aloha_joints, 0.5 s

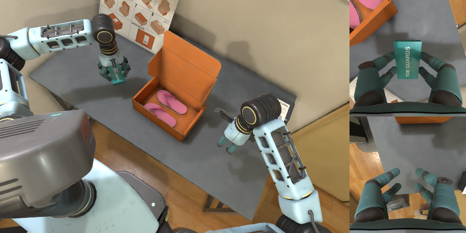R joints 89 59 -69 115 98 -108 62, 415 -231 961, 0 0 -100, 100 -9 0, 30, tips 19 -23 131, 19 23 131, -19 23 131, -19 -23 131. L joints 92 65 -85 109 92 -95 6, 455 283 896, 2 0 -100, -79 61 -1, 45, tips 19 30 130, 19 -31 131, -19 -30 131, -19 31 131. Torso joints 588. Base. Camera 107 -132 1564, 42 14 -90, 51 -85 11
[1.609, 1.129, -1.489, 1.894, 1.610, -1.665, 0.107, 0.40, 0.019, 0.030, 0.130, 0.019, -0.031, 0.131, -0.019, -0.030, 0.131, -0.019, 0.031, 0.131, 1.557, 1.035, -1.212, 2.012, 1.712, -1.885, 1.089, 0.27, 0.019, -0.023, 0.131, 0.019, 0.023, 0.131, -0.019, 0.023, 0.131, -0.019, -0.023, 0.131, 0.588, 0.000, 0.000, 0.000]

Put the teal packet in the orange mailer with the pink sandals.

[1.643, 0.716, -1.499, 1.872, 1.658, -1.663, -0.055, 0.27, 0.019, 0.023, 0.129, 0.019, -0.018, 0.128, -0.019, -0.018, 0.128, -0.019, 0.018, 0.128, 1.562, 1.033, -1.209, 2.010, 1.717, -1.890, 1.090, 0.27, 0.019, -0.023, 0.131, 0.019, 0.023, 0.131, -0.019, 0.023, 0.131, -0.019, -0.023, 0.131, 0.585, 0.000, 0.000, 0.000]
